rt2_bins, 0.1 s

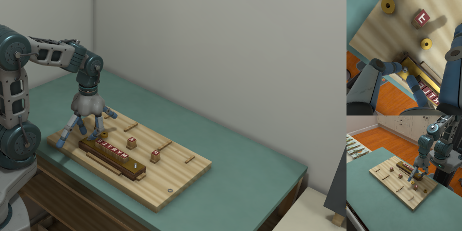R 471 111 88, 0 0 -100, 17 -98 0, 22, tips 0 -21 157, 123 0 139, 0 20 157, -122 0 140. Camera -205 -935 956, 61 59 -53, 74 -67 10

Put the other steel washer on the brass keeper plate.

0 128 127 130 128 128 128 220 128 128 128 128 128 128 128 128 128 128 128 128
